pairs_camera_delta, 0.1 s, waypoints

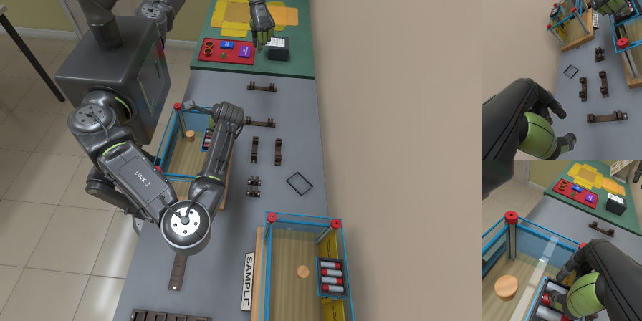R -98 -106 861, -34 49 81, 12 -83 55, 7, tips 16 32 124, 16 62 125, 7 44 65, -10 41 57, -22 41 52. L 64 -435 983, 0 62 79, -34 -74 58, 13, tips 16 -27 124, 15 -66 125, 6 -43 74, -10 -40 66, -22 -39 59. Base. Camera 892, 3 -55 -83

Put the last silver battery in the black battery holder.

R: position x=+0 y=+0 z=+0 rotation rx=+0.1 ry=-0.1 rz=-0.2 grip=+2 thumb thumb_x=-1 thumb_y=-1 thumb_z=+0 index index_x=-1 index_y=+1 index_z=+0 middle middle_x=+0 middle_y=+0 middle_z=+2 ring ring_x=+0 ring_y=+0 ring_z=+5 little little_x=+0 little_y=+0 little_z=+2 | L: position x=+0 y=+0 z=+0 rotation rx=+0.4 ry=+0.1 rz=+0.3 thumb thumb_x=+0 thumb_y=+0 thumb_z=+0 index index_x=-1 index_y=+1 index_z=+0 middle middle_x=+0 middle_y=+0 middle_z=+0 ring ring_x=+0 ring_y=+0 ring_z=-1 little little_x=+0 little_y=+0 little_z=+0 | base forward=+0 left=+0 turn_left=+0.0
